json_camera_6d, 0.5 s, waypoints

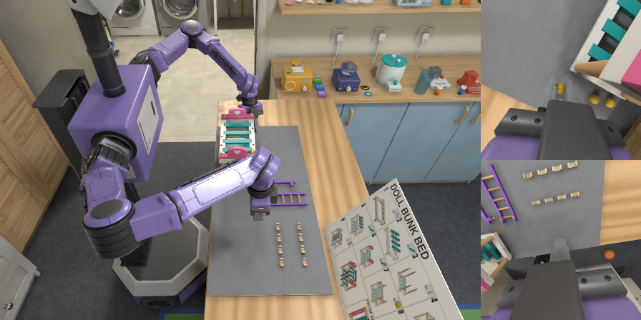R 50 158 865, 1 69 72, 1 72 -69, 0. L 55 -125 1323, 12 88 45, -95 24 -21, 20. Base. Camera 926, -1 -69 -72
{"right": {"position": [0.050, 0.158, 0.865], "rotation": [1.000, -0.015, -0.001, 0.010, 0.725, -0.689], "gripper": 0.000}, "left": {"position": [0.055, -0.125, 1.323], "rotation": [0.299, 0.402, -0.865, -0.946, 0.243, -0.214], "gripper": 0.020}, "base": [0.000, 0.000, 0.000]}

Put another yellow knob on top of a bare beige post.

{"right": {"position": [0.050, 0.158, 0.864], "rotation": [1.000, -0.015, -0.001, 0.010, 0.725, -0.689], "gripper": 0.000}, "left": {"position": [0.051, -0.230, 1.278], "rotation": [0.677, 0.222, -0.702, -0.687, 0.532, -0.495], "gripper": 0.000}, "base": [0.000, 0.000, 0.000]}
